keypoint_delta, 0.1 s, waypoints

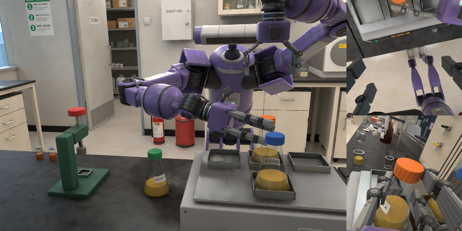R 260 279 811, 84 17 -51, -50 -8 -86, 44. L 304 140 935, 0 100 0, -98 0 18, 128. Camera 1390, -1 27 96, 100 3 0

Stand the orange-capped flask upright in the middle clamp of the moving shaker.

R494500501521503535481497466 L500500500
